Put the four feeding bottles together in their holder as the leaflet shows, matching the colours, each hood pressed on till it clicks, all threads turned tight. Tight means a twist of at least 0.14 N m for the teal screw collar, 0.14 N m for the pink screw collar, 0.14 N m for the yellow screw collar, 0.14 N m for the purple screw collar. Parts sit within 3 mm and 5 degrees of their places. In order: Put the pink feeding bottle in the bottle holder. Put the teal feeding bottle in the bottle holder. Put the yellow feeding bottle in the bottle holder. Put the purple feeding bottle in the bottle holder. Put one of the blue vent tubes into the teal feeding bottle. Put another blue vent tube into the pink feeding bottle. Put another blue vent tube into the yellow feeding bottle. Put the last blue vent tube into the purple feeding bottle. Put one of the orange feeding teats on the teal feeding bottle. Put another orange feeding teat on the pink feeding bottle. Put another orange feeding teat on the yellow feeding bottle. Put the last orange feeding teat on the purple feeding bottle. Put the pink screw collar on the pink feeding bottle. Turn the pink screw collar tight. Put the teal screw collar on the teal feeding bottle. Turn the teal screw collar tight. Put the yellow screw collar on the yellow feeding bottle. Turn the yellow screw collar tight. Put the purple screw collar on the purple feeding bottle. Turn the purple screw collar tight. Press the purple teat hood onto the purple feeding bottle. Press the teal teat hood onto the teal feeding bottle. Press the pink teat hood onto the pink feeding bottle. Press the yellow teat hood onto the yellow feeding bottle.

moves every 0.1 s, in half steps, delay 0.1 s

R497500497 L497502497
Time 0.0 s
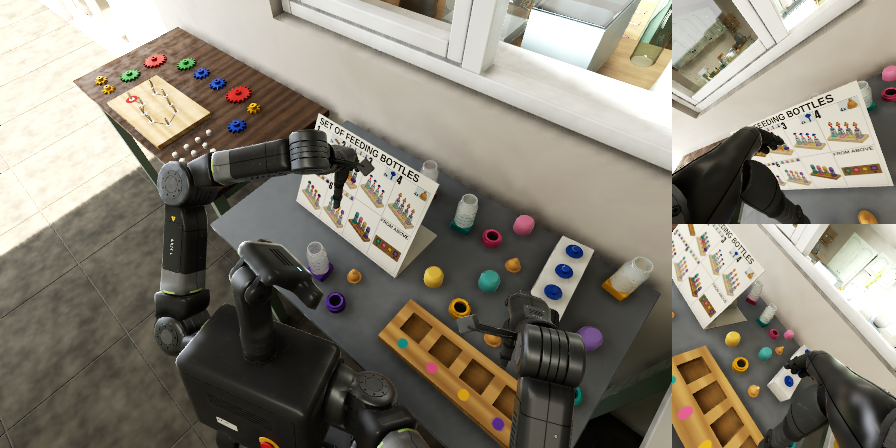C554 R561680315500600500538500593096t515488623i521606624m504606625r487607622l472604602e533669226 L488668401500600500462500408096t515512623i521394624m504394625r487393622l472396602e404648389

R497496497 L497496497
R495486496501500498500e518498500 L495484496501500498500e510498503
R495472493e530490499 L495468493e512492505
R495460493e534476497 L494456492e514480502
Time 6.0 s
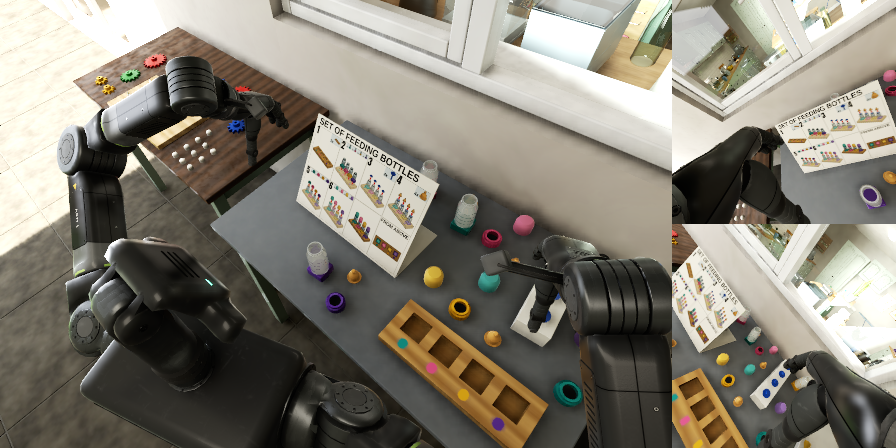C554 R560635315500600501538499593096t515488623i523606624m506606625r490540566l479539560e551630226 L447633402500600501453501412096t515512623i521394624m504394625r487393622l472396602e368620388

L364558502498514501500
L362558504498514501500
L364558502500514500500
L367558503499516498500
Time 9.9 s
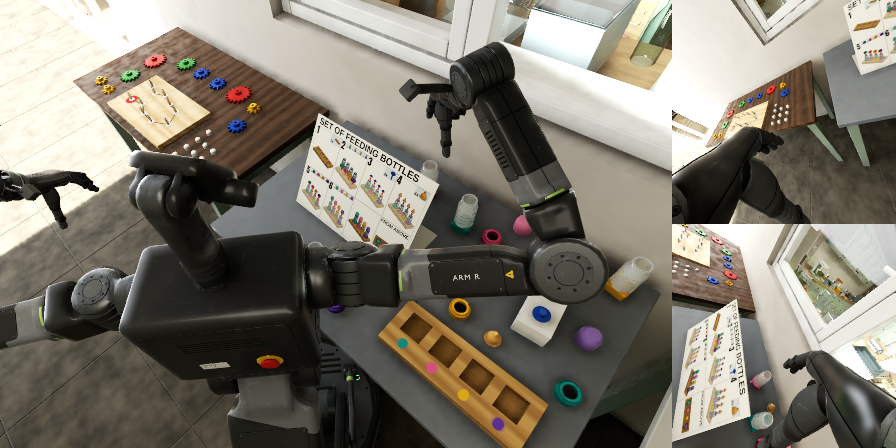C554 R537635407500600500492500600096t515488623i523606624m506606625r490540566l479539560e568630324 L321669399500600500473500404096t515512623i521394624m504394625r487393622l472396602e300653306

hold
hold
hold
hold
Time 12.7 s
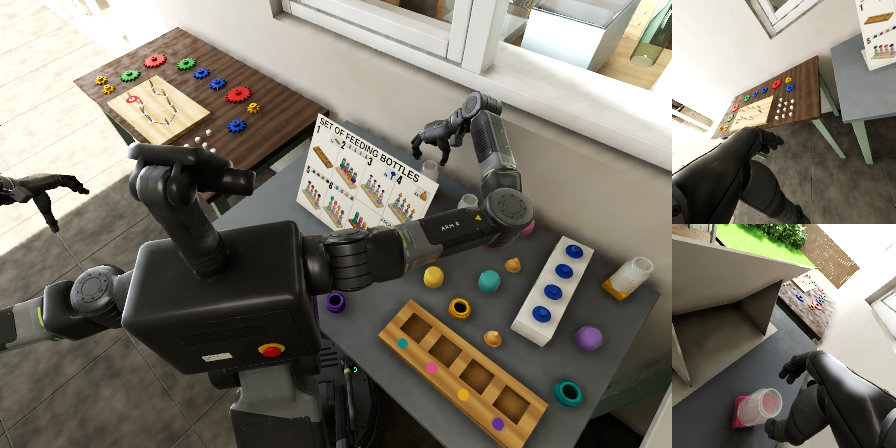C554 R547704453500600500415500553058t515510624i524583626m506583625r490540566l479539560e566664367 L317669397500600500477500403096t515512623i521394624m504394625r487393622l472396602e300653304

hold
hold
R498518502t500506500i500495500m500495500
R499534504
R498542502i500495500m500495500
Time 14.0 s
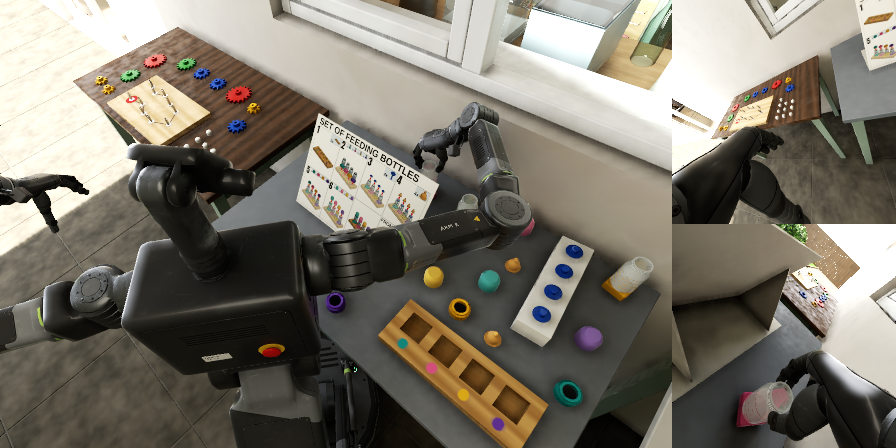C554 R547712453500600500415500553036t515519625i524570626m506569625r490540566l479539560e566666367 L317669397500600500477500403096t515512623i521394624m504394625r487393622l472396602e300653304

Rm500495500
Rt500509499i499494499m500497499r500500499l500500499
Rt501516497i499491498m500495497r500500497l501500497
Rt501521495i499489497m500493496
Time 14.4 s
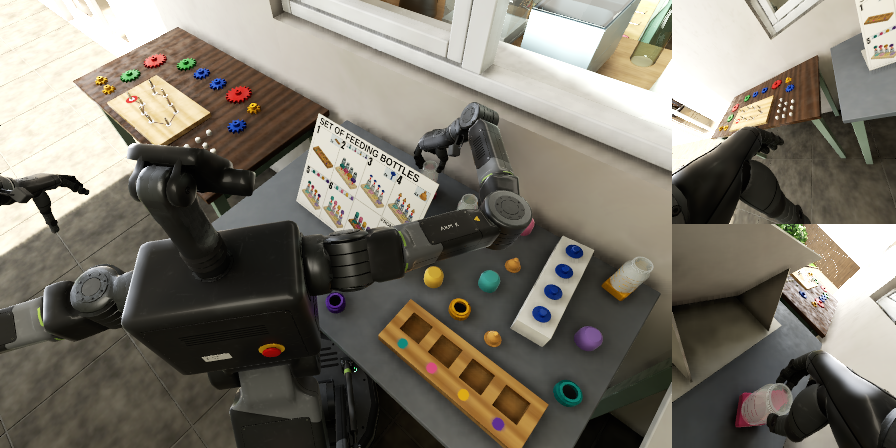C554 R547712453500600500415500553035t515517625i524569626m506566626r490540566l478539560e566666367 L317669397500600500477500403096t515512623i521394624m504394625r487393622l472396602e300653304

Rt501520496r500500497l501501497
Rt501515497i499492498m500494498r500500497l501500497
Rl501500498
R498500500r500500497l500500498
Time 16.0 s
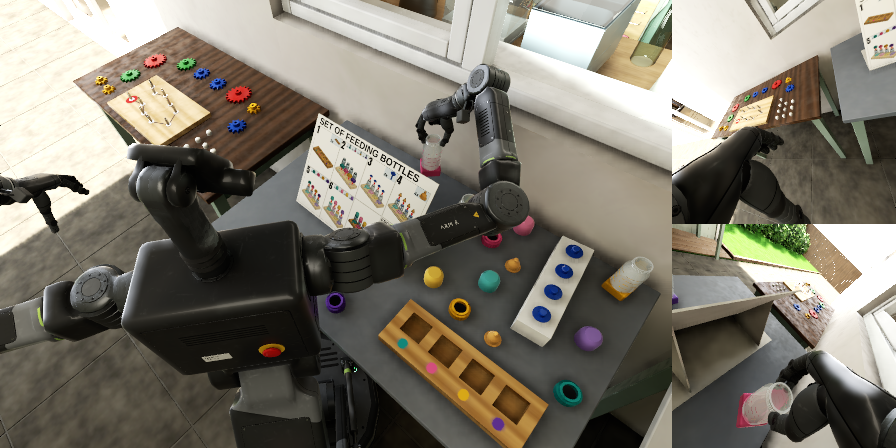C554 R547683453500600501413500549033t515519624i524568626m507566625r490542556l478542551e564663372 L317669397500600500477500403096t515512623i521394624m504394625r487393622l472396602e300653304

R493364495498490498500e467452566
R485364487500488498500e471434555
R469372468500486498500e483430526
R449388445500484500500e500436498
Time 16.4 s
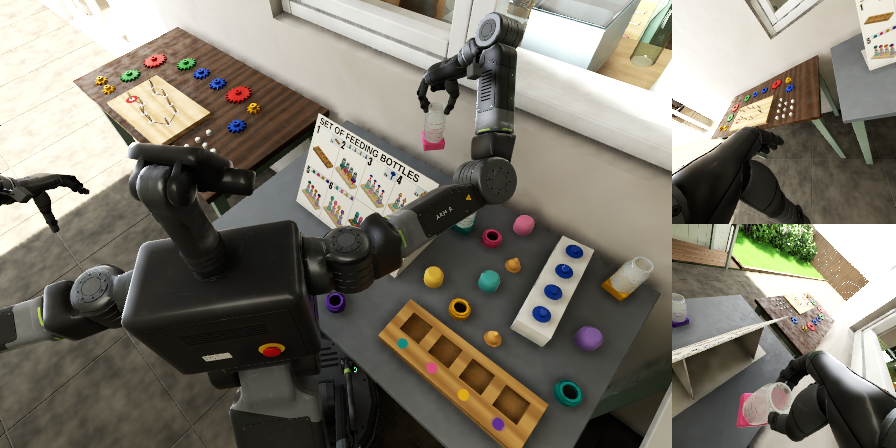C554 R545655452500600500410500543032t515519625i524568626m506566625r490543556l478542551e559655384 L317669397500600500477500403096t515512623i521394624m504394625r487393622l472396602e300653304

R432416423500484500500e513458477
R419446407500482500500e520482467
R409470399500482500500e521496463
R404484398498482502500e519502465
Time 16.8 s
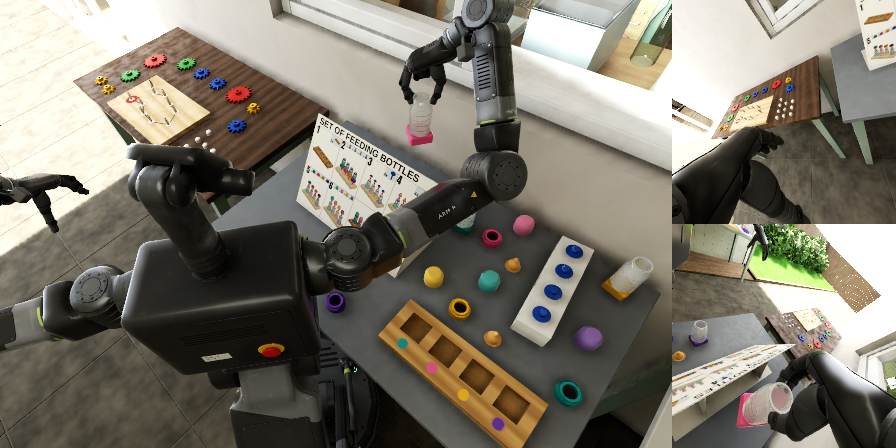C554 R531640437501600500405501532032t515519625i524568626m506566625r490543556l478542551e561646380 L317669397500600500477500403096t515512623i521394624m504394625r487393622l472396602e300653304

R402490396498482502500e514500470
R402492396498482502500
R404496396498484502500
R404502396498484502500
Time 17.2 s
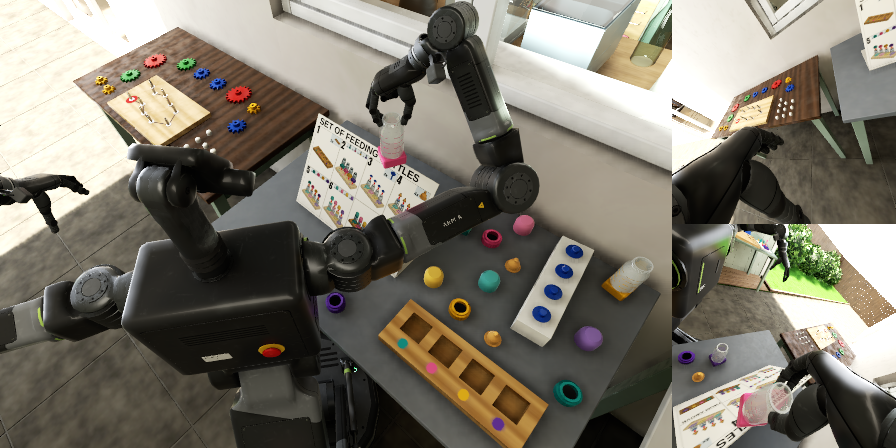C554 R512637416501600501402501521032t515519625i524568626m506566625r490543556l478542551e564647373 L317669397500600500477500403096t515512623i521394624m504394625r487393622l472396602e300653304

R410528403498486502500
R418560413498486502500
R439596435497488503500
R461622459497490503500
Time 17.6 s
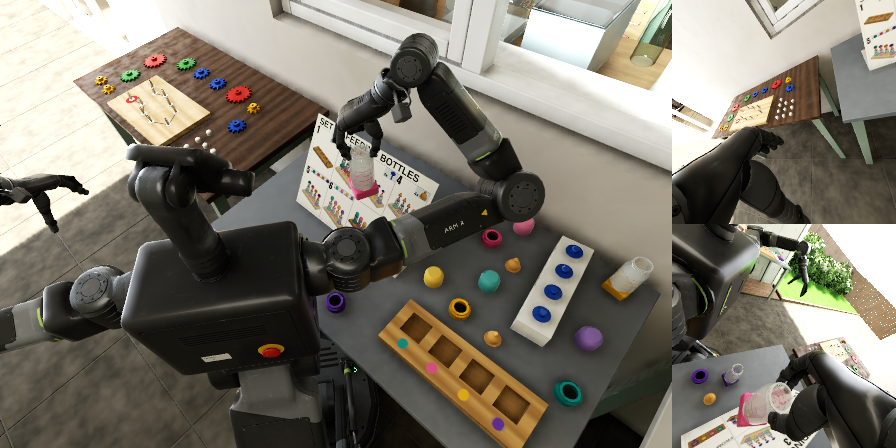C554 R495644398501600501401501511032t515519625i524568626m506566625r490543556l478542551e566648369 L317669397500600500477500403096t515512623i521394624m504394625r487393622l472396602e300653304

R482636481499492504500
R492638493501494504500
R498622498500494502500
R500594502
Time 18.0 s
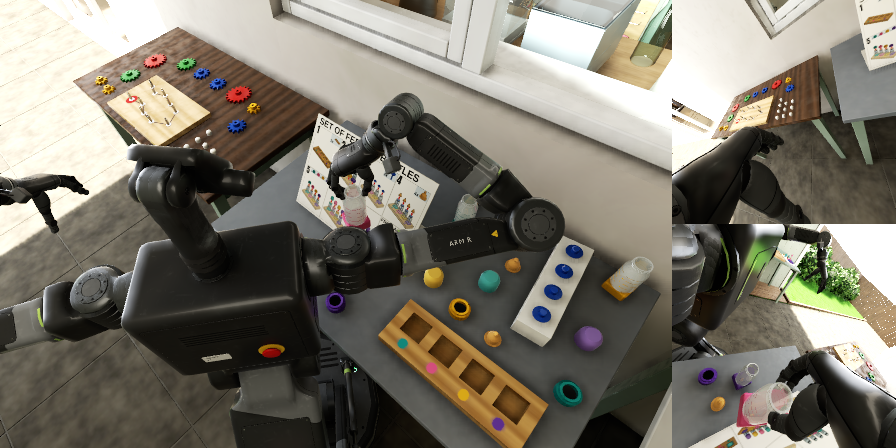C554 R491669393500600500400500506032t515519625i524568626m506566625r490543556l478542551e570650352 L317669397500600500477501403096t515512623i521394624m504394625r487393622l472396602e300653304

R501560504
hold
hold
R500504502500498500500
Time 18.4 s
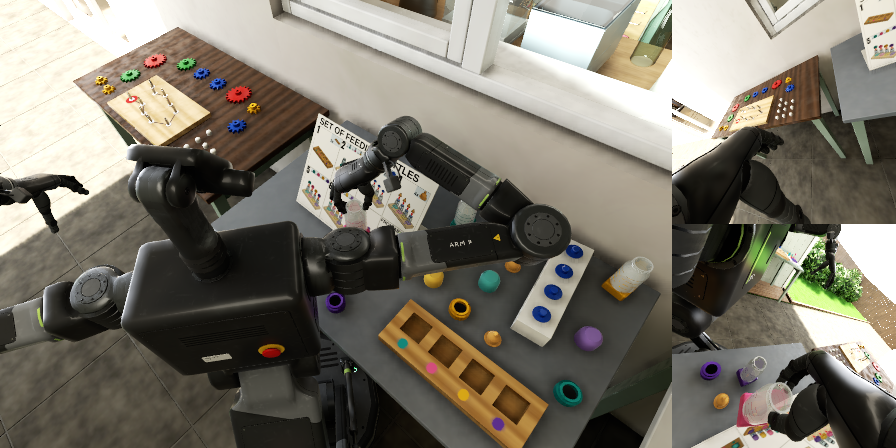C554 R491679394500600500400500505032t515519625i524568626m506566625r490543556l478542551e571649346 L317669397500600500477500403096t515512623i521394624m504394625r487393622l472396602e300653304

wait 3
R500502502
R501502504
hold
hold
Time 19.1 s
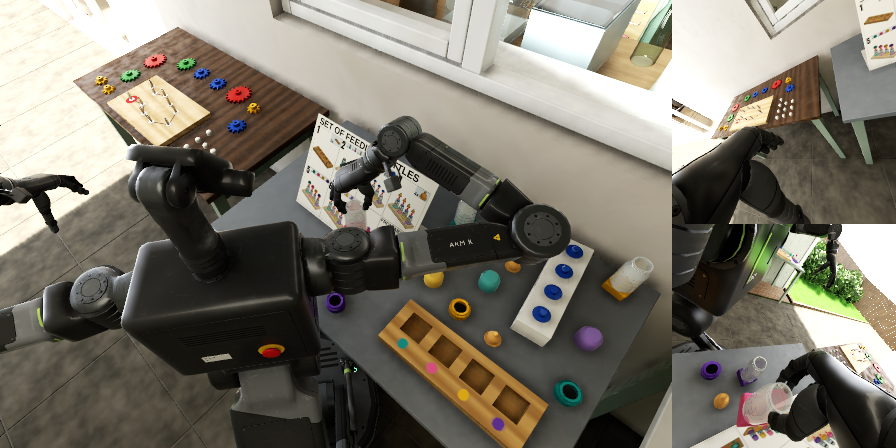C554 R491679394500600500400500504032t515519625i524568626m506566625r490543556l478542551e571649346 L317669397500600500477501403096t515512623i521394624m504394625r487393622l472396602e300653304

hold
B500500498
B500498490
B501497479
B501495468
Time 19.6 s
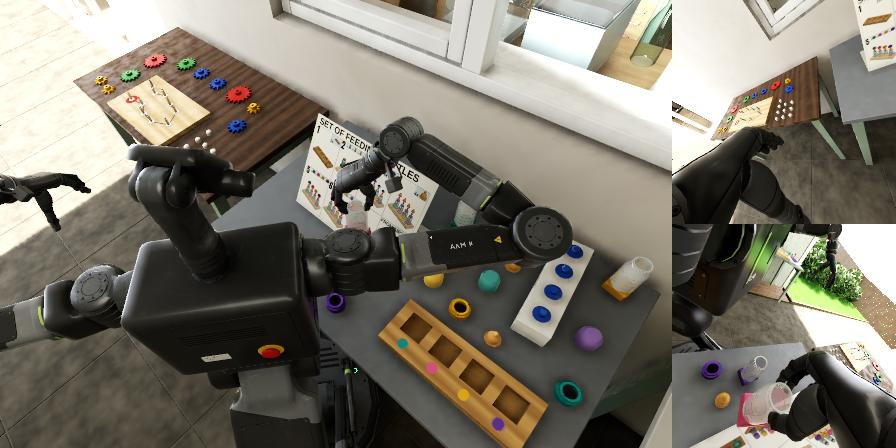C554 R493679393500600500400500506032t515519625i524568626m506566625r490543556l478542551e571649345 L319669399500600501475501403096t515512623i521394624m504394625r487393622l472396602e300653306

B502493458
B502492449
B502491440
B502490433
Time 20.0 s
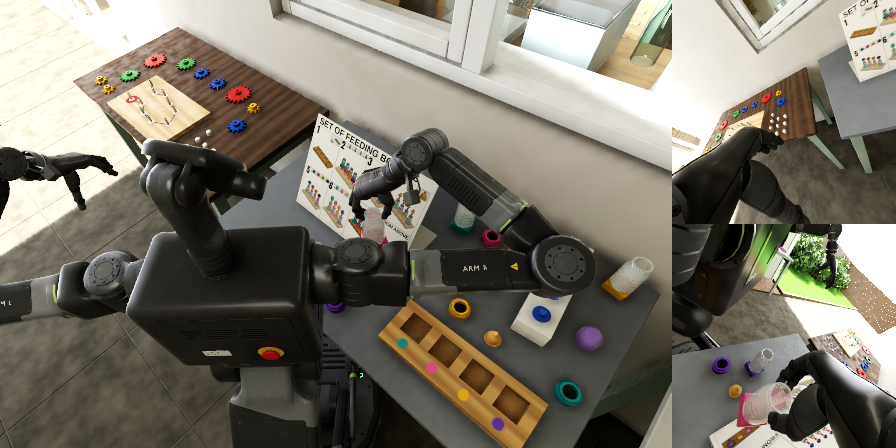C554 R504679386500600500402500519032t515519625i524568626m506566625r490543556l478542551e575649330 L332669415500600500463501407096t515512623i521394624m504394625r487393622l472396602e301653323

B502488427
B502488423
Rt501521495 B502487421
B502487419
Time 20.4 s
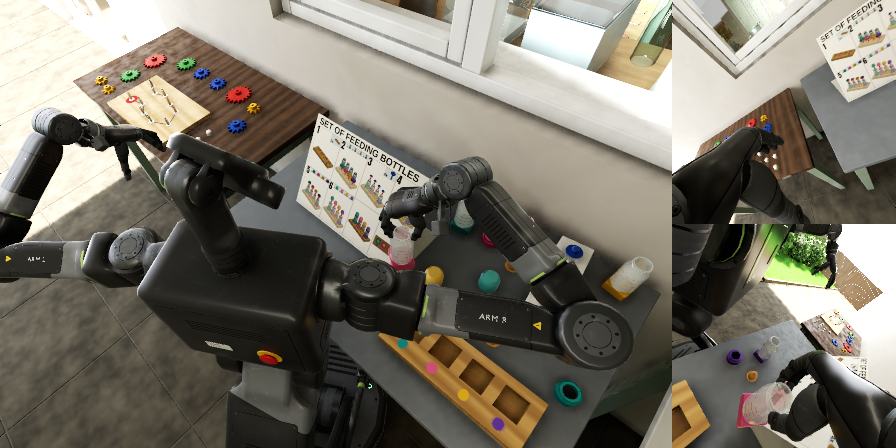C554 R519679370500600500408500540032t515519625i524568626m506566625r490543556l478542551e577649301 L359669437500600500443500418096t515512623i521394624m504394625r487393622l472396602e307653352

B502487419
B502488421
B502489425
B502489430
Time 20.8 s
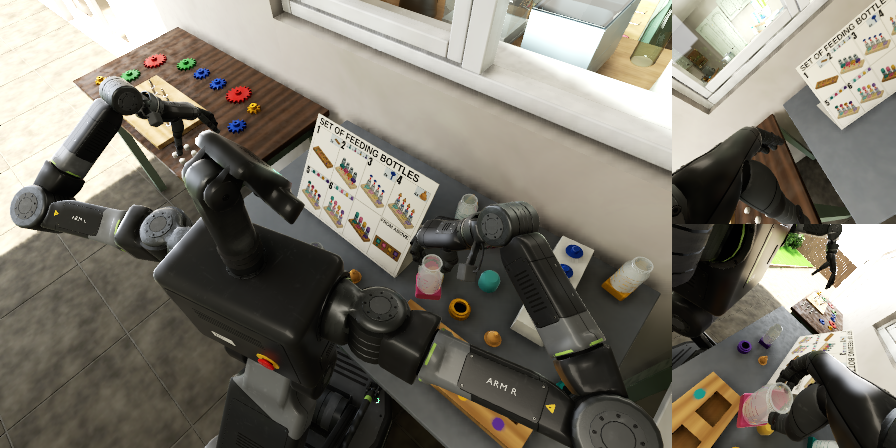C554 R532679350500600500420500560032t515519624i524568626m506566625r490543556l478542551e572649270 L392669453500600500426500433096t515512623i521394624m504394625r487393622l472396602e322653383

B502490437
B502491445
B502493454
B501494463
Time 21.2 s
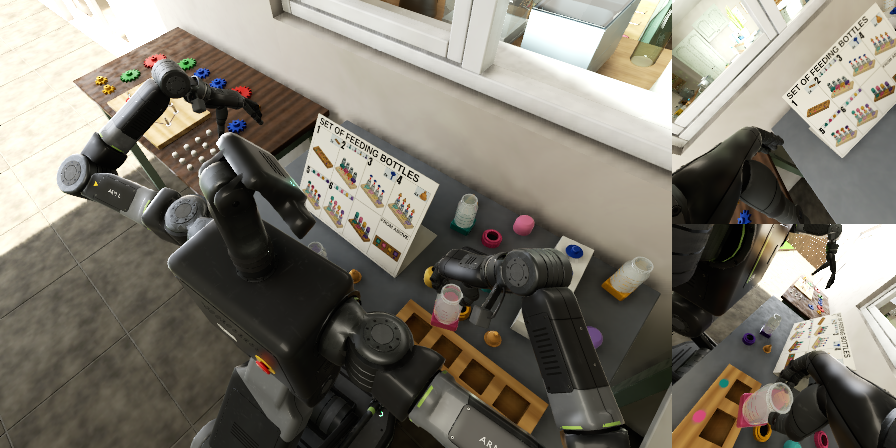C554 R539679334500600500432500574032t515519624i524568626m506566625r490543556l478542551e562649246 L419669459500600500415500448096t515512623i521394624m504394625r487393622l472396602e339653405

B501496473
B500498485
hold
hold
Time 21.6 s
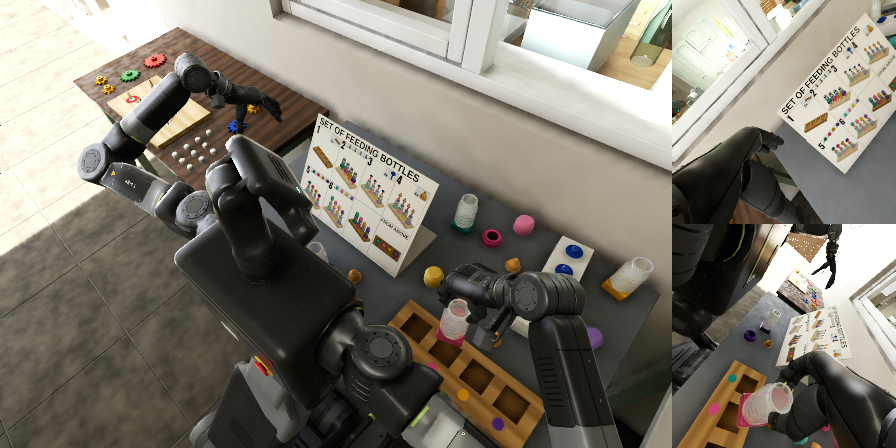C554 R540679327500600500438500578032t515519624i524568626m506566625r490543556l478542551e557649236 L429669461500600500411500454096t515512623i521394624m504394625r487393622l472396602e347653413

hold
hold
hold
R503506499500490500500
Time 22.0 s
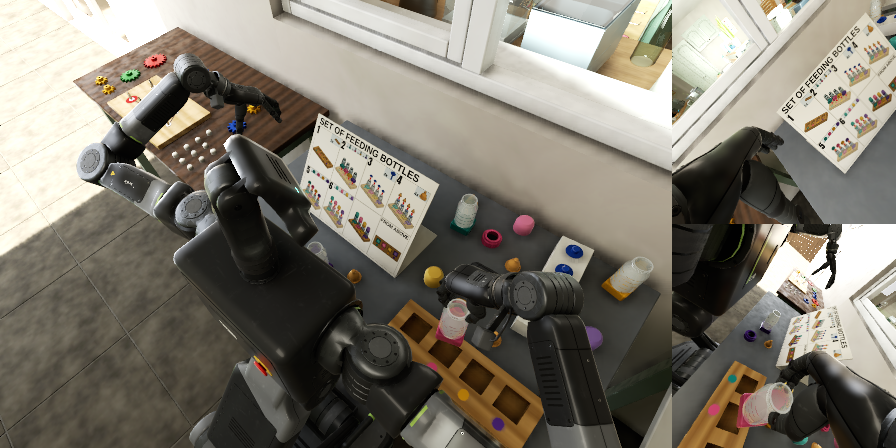C554 R540679327500600500437500578032t515519624i524568626m506566625r490543556l478542551e557649236 L429669461501600500411501453096t515512623i521394624m504394625r487393622l472396602e347653413

R502510496500478500500
R501526494500456500500
R501540494500436500500
R501548494500424500500
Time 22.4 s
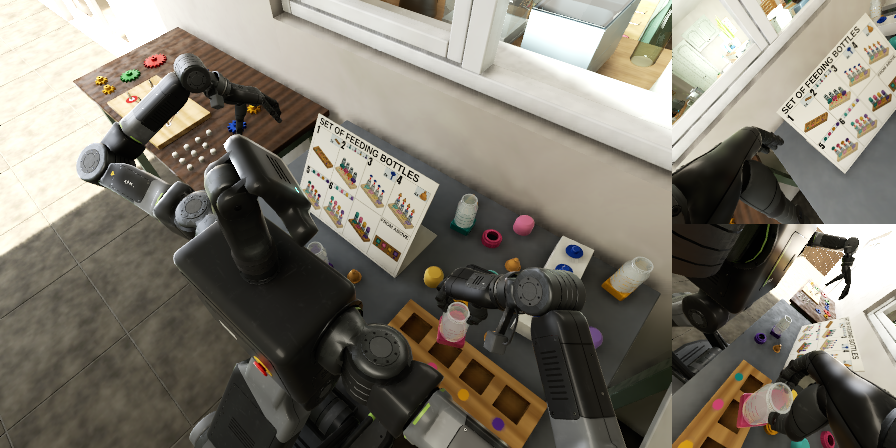C554 R540682326500600500423500564032t515519624i524568626m506566625r490543556l478542551e559650238 L429669461501600500411501453096t515512623i521394624m504394625r487393622l472396602e347653413

R500544496499418502500
R500542496499416502500
R502542496500416500500
R501548494500420500500
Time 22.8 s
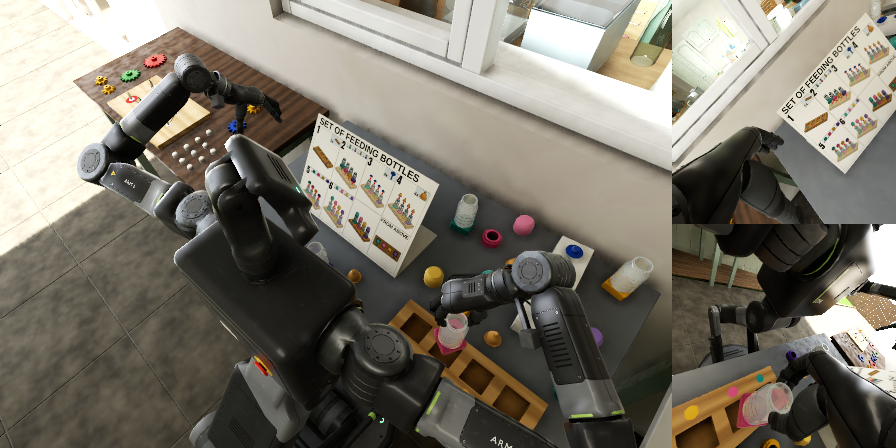C554 R540690325500600500401500512032t514519624i524568626m506566625r490543556l478542551e568655249 L429669461500600500411500453096t515512623i521394624m504394625r487393622l472396602e347653413

R502552492500430500500
R501552494500450500500
R501546498500472500500e508512518
R500528500e503502506
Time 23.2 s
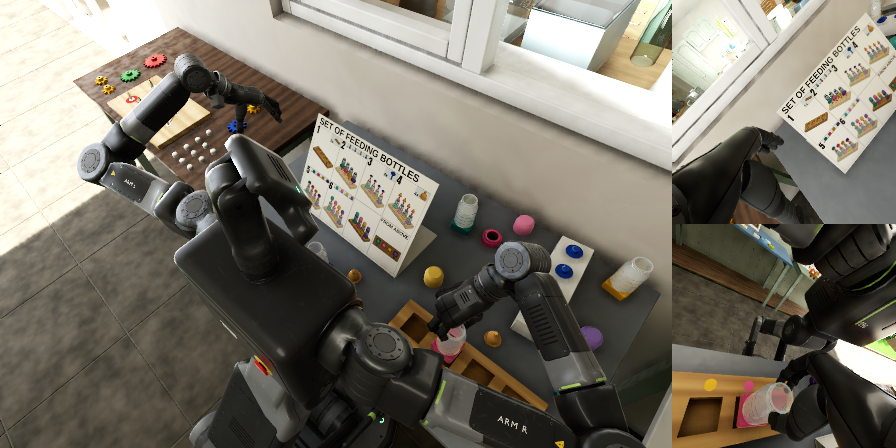C554 R540700324500600500404500470032t514519624i524568626m506566625r490543556l478542551e573662260 L429669461500600500411500453096t515512623i521394624m504394625r487393622l472396602e347653413

Re502494501
hold
R503502499
hold
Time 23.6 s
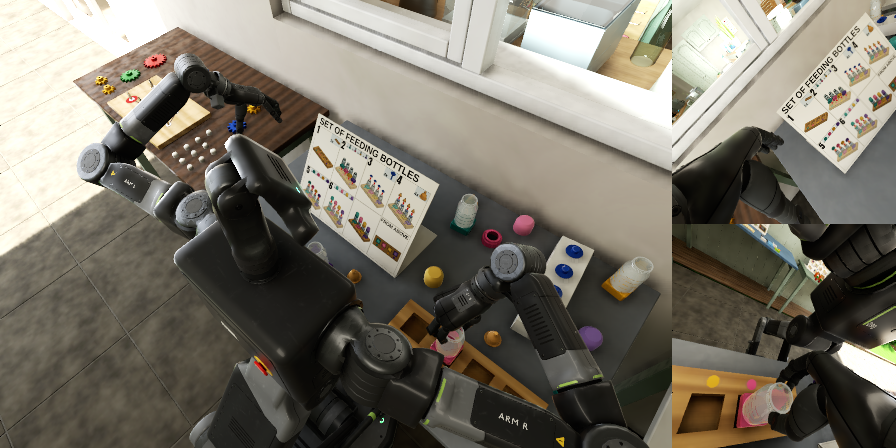C554 R540702324500600500405500468032t514519624i524568626m506566625r490543556l478542551e573662261 L429669461500600500411500453096t515512623i521394624m504394625r487393622l472396602e347653413

R503506499
R503508499
R504512497
R504514497500498500500
R501514498
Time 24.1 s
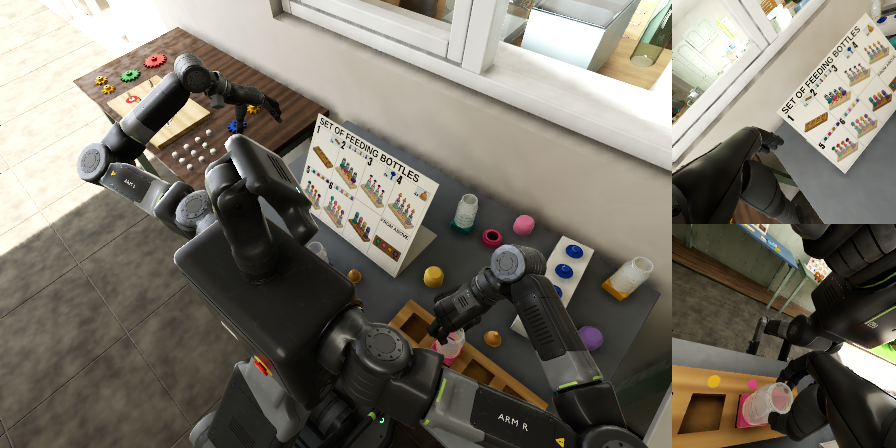C554 R540703323500600500405500468032t514519624i524568626m506566625r490543556l478542551e573662260 L429669461500600500411500453096t515512623i521394624m504394625r487393622l472396602e347653413

R500514500
R502514501
R502514501
R502514501
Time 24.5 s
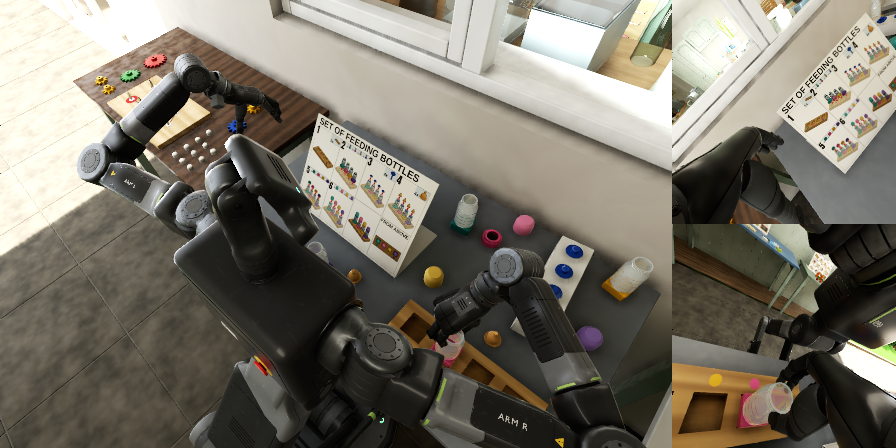C554 R540705323500600500405500467032t514519624i524568626m506566625r490543556l478542551e573662260 L429669461500600500411500453096t515512623i521394624m504394625r487393622l472396602e347653413

R502514501
R503512499
R503512499
R502512501
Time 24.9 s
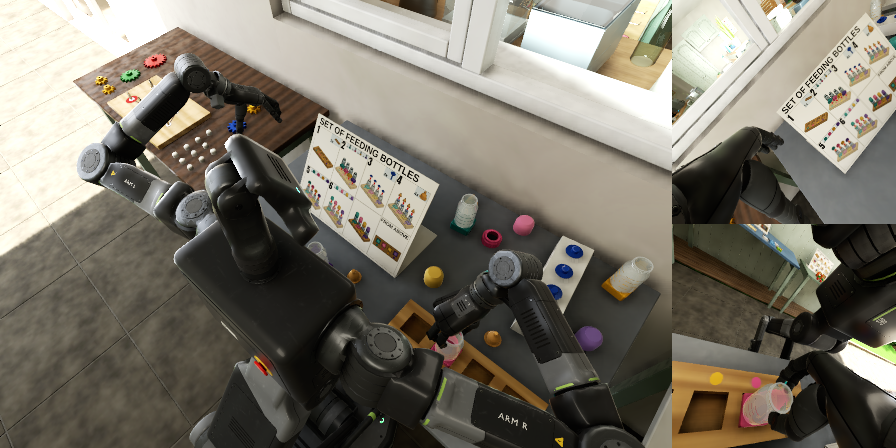C554 R540708323500600500405500467032t515519624i524568626m506566625r490543556l478542551e573663260 L429669461500600500411500453096t515512623i521394624m504394625r487393622l472396602e347653413

R502508501
hold
hold
Rt501511498i499494498m500496498
Rt499500500i500499500m500499500
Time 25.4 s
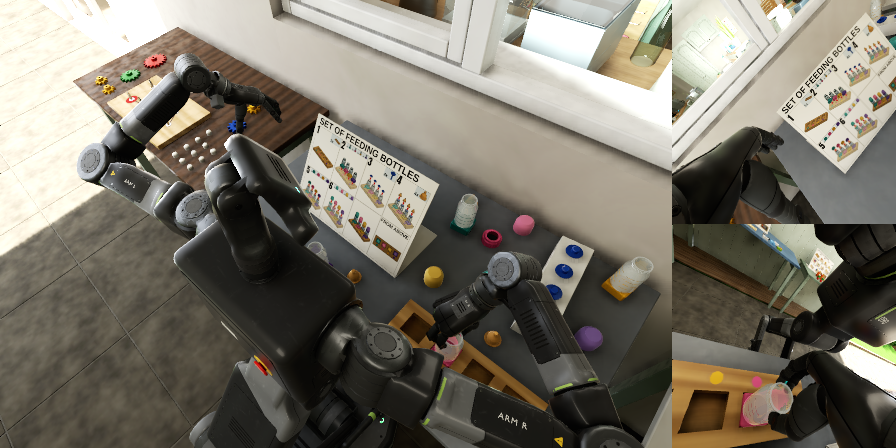C554 R540709323500600500405500467032t514519624i524568626m506566625r490543556l478542551e573663260 L429669461501600500411501453096t515512623i521394624m504394625r487393622l472396602e347653413

Rt500499500i500501500m500501500
Rt500499500i500502500m500502500
Rt500499500i500503500m500503500
Rt500498500i500503500m500503500
Rt501493500i500510500m500511500r500499504l500498503
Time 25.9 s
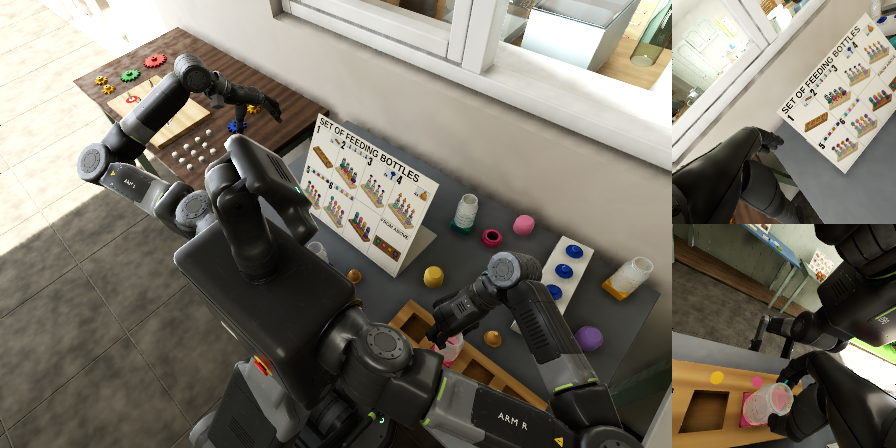C554 R540709323500600500405500467037t514517625i524570626m506568625r490543556l478542551e573663260 L429669461500600500411500453096t515512623i521394624m504394625r487393622l472396602e347653413

Rt501490500i500513500m500514500r500499503l500499503
Rt501494500i500510500r500498507l501498506
R502488501500502500500t500499500m501505500r500499504l501499504
R502470501500506500500l500500503
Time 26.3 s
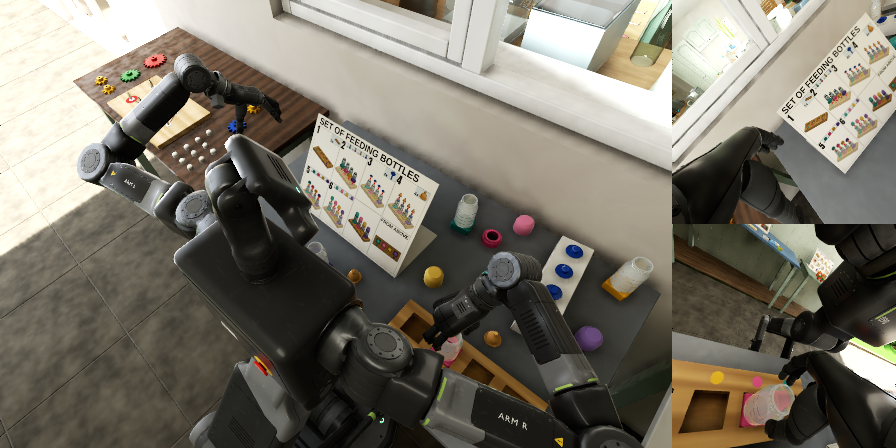C554 R540709323500600500405500467059t515508625i524582626m506582625r490541560l478540554e573663260 L429669461500600500411500453096t515512623i521394624m504394625r487393622l472396602e347653413

R508452523500512500500r500500502l500500502
R517444553500518500500r500499503
R526456590500526500500r500500502
R533480614500532500500r500500502l501500501
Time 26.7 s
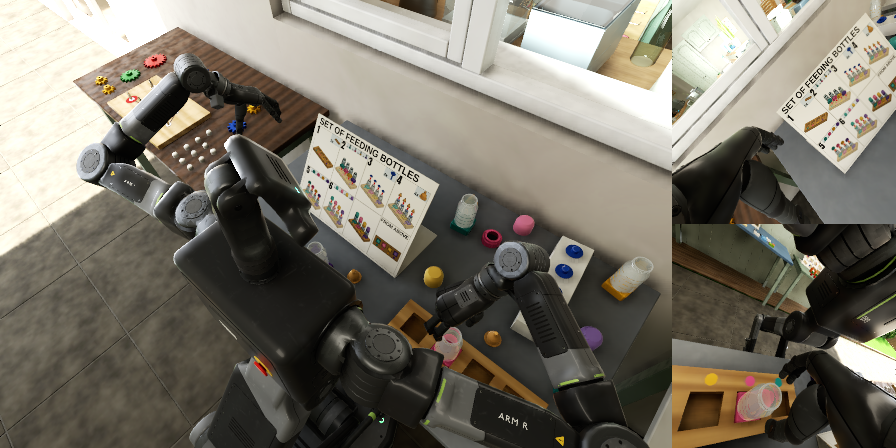C554 R541700327500600500403500474058t515510625i524583626m507583625r490540564l478540558e574662263 L429669461501600500411501453096t515512623i521394624m504394625r487393622l472396602e347653413

R537498628500540500500
R538502630500548500500e516506587
R539504629500554500500l500499501e511500579
R539502629501560498500
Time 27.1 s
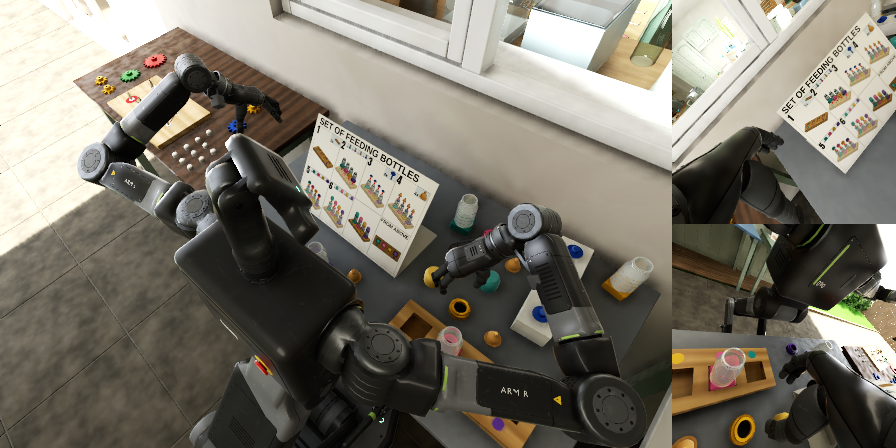C554 R548697351500600499400500500058t515510625i524583626m507583625r490540566l479540559e579665281 L429669461500600500411500453096t515512623i521394624m504394625r487393622l472396602e347653413

R538502630501562498500
R538502630503562499500
R539504629503560499500
R539502629504556497500e493488579
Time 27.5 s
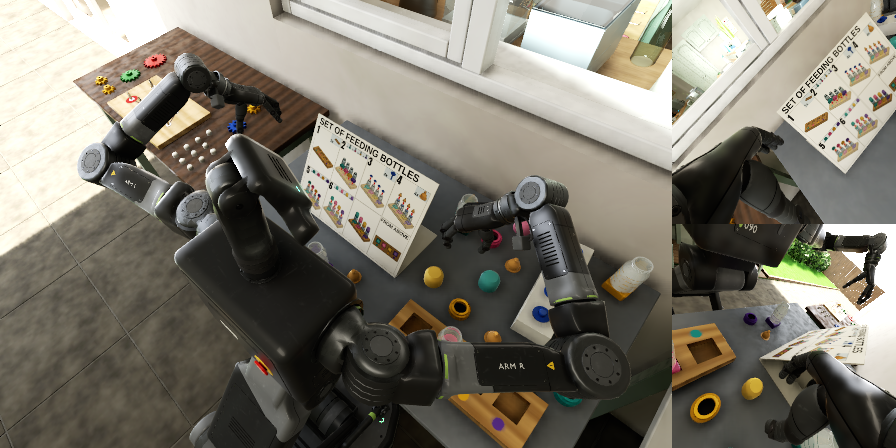C554 R556697376499600499408500540058t515510625i524583626m507583625r490540566l479539560e580666296 L429669461500600500411500453096t515512623i521394624m504394625r487393622l472396602e347653413

R539502629502550496500e489482587
R539502629501542498500e482480595
R537510623501534498500
R534520612502528496500
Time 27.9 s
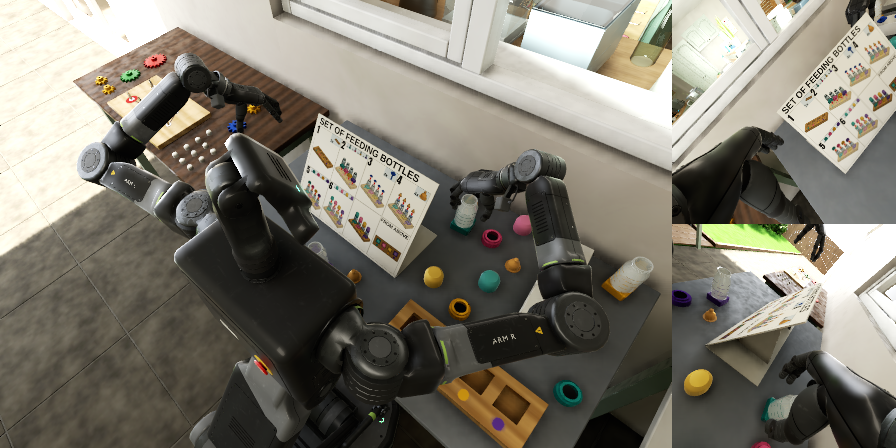C554 R564697402499600499427500569058t515510625i524583626m507583625r490540566l479539560e578664313 L429669461500600500411500453096t515512623i521394624m504394625r487393622l472396602e347653413

R523534579504520497500
R513544539503512499500
R507538508
R503522499501502498500
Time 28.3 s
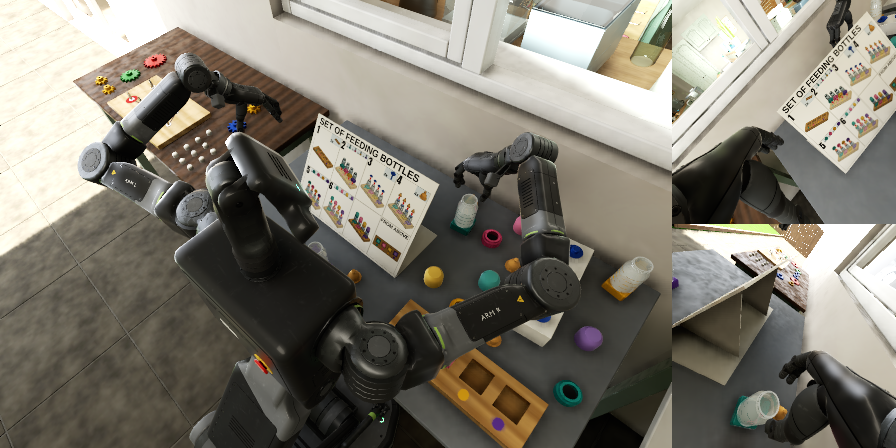C554 R569702419499600499438500579058t515510625i524583626m507583625r490540566l479539560e573665327 L429669461500600500412500453096t515512623i521394624m504394625r487393622l472396602e347653413

hold
R501502498
hold
hold
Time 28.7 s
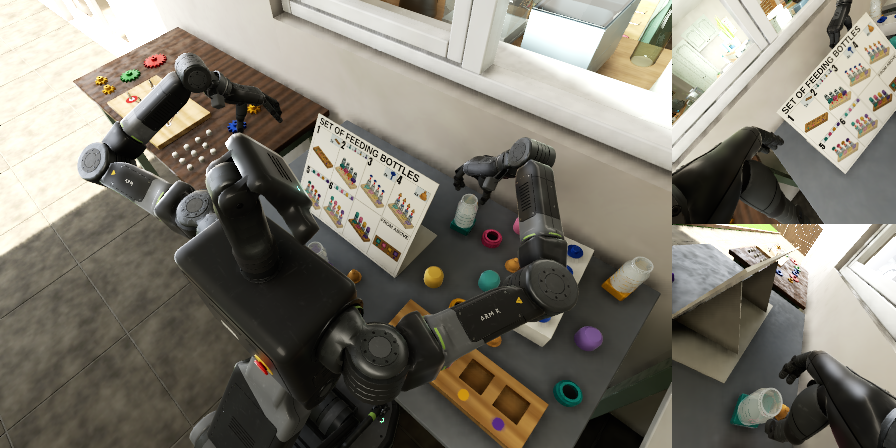C554 R569704419500600500439500579058t515510625i524583626m507583625r490540566l479539560e573666327 L429669461500600500411500454096t515512623i521394624m504394625r487393622l472396602e347653413

hold
R501502494
R501500494
hold
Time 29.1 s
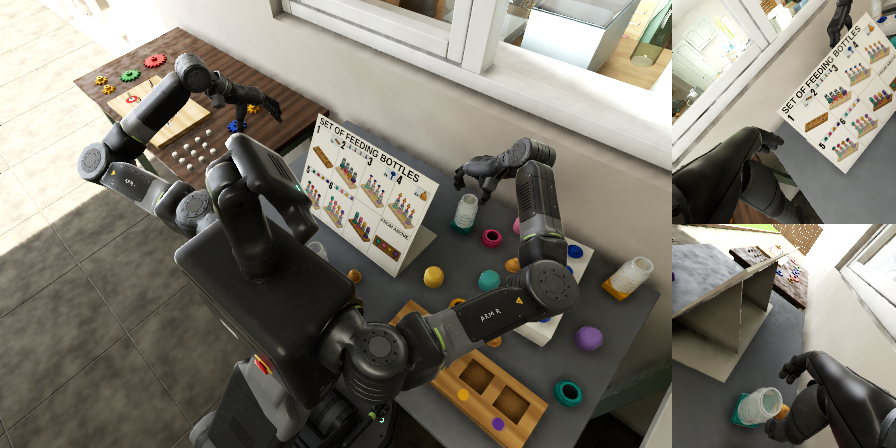C554 R569704419500600500439500579058t515510625i524583626m507583625r490540566l479539560e573666327 L429669461500600500411500453096t515512623i521394624m504394625r487393622l472396602e347653413

hold
hold
R499518497t500503500i500497500m500496500
R498534499t500505500i500496500m500495500
R498544499i500496500m500495500
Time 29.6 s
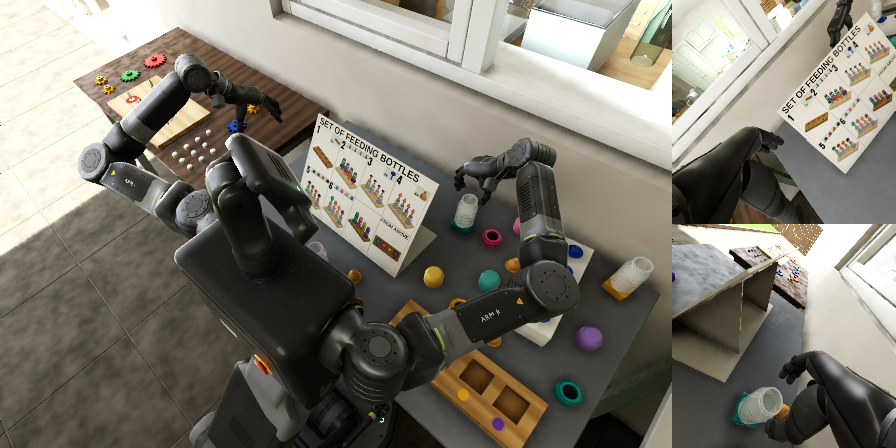C554 R569705418500600500439500579057t515510625i524583626m507582625r490540566l479539560e573667326 L429669461500600500411500453096t515512623i521394624m504394625r487393622l472396602e347653413

R498540499t500504500i500495500m500495500
R499526497t500504500i500494500m500495500
Rt500504500i500494500m500495500
Rt500504500i500494500m500495500
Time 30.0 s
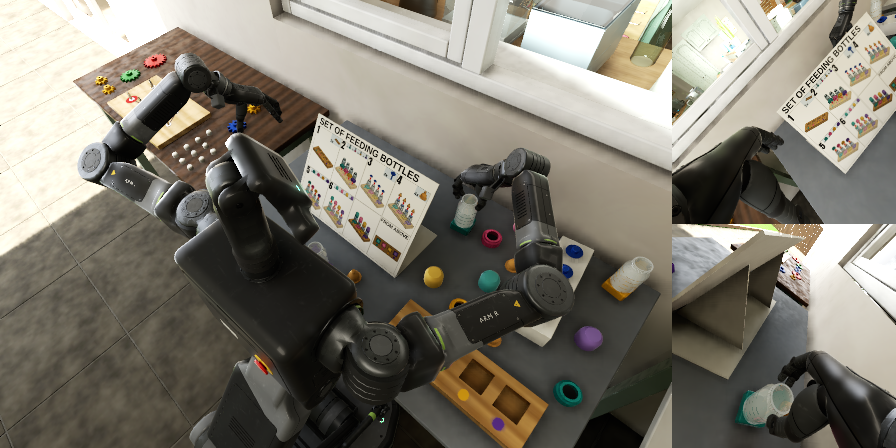C554 R569712418500600499439500579045t515516625i524576626m506575625r490540566l479539560e573670326 L429669461500600500411500453096t515512623i521394624m504394625r487393622l472396602e347653413

Rt500504500i500493500m500495500
Rt500505500i500493500m500495500
Rt500500499i500493500m500494500
Rt500506499i499496499m500498499
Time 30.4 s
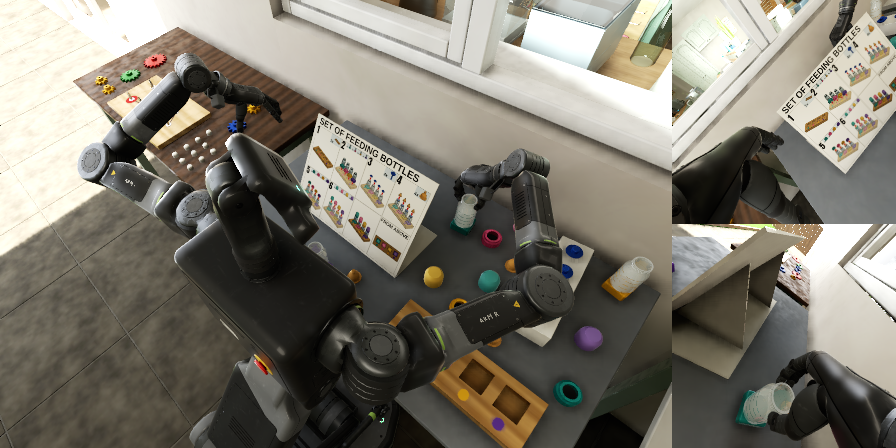C554 R569712418500600500439500579036t515519625i524569626m506570626r490540566l479539560e573670326 L429669461500600500411500453096t515512623i521394624m504394625r487393622l472396602e347653413

Rt501515497i499494498m500496498r500500498l500501498
Rt502524495i499492497m499494497r500500497l501500497
Rt502523495i499490497m499492497l501500497
Ri498488497m500490497r500500497l501501497
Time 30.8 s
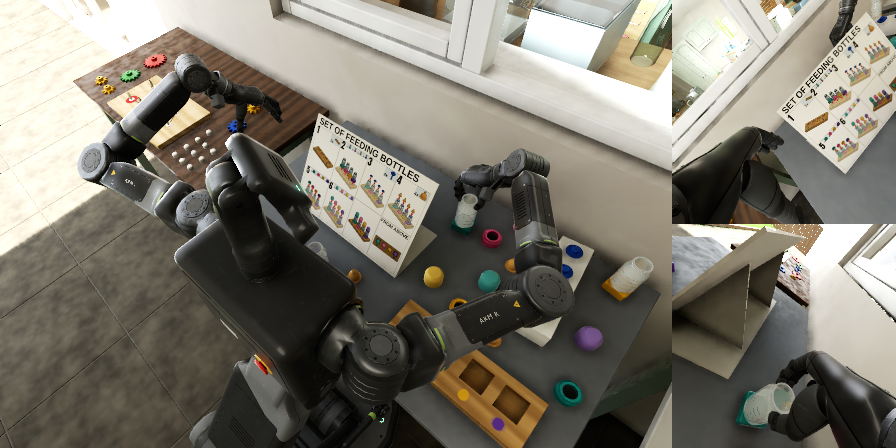C554 R569712418500600500439500579034t515520624i524568626m506569625r490540564l479539558e573670326 L429669461500600500411500453096t515512623i521394624m504394625r487393622l472396602e347653413

R501488498r500500497l501500497
R500466496502496501500l500500498e506472501
R496438482502488501500r500500497l500500498
R488414455500478500500
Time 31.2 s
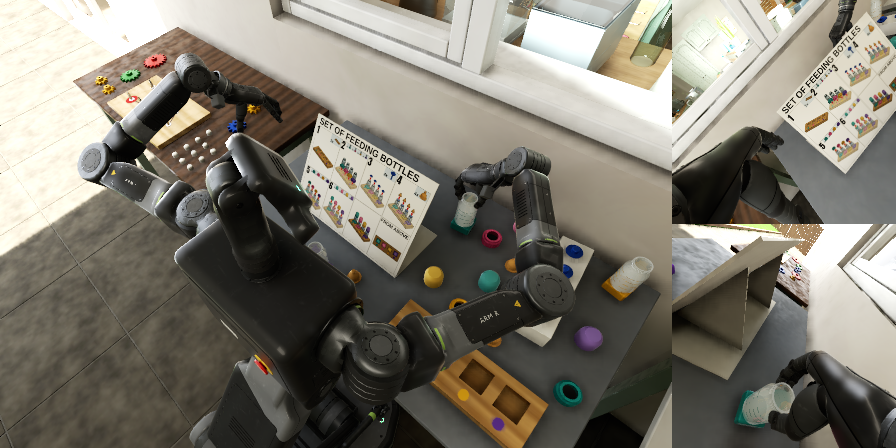C554 R569709418500600500438500579033t515520624i524568626m507569625r490540561l479539555e573669326 L429669461500600500411500453096t515512623i521394624m504394625r487393622l472396602e347653413

R478418420500466500500r500501497l500501498
R468448387500454500500
R457482367500444500500e525498420
R445498363498432499500m499490496r499501499l500501499e518502425
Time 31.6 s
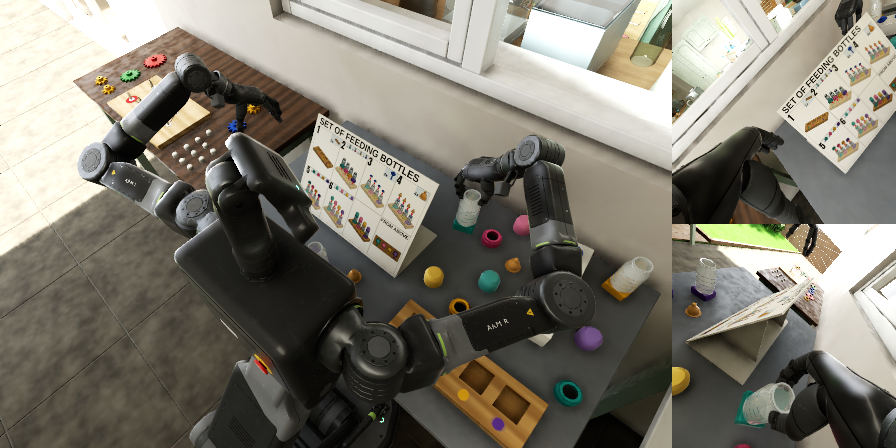C554 R565695405500600501423500564033t515520624i524568626m507569625r490541558l479540552e577664317 L429669461500600500411500453096t515512623i521394624m504394625r487393622l472396602e347653413

R435500364497422501500e512502440
R428502369497416501500e507506454
R424504372497416501500r500501499l500501499e505506462
R422504375497418501500e503504465
